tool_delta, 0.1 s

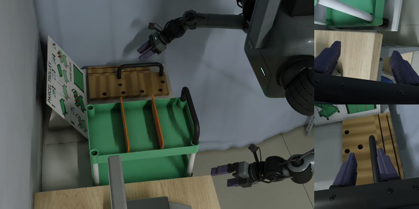R 4 1362 1560, -74 66 -13, -18 0 98, 40. L 314 1333 871, -71 66 24, 69 72 4, 94. Base. Camera 1519, 4 74 67, 100 -6 0

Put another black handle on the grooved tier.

R473512530497500502500 L500500500 B500500500
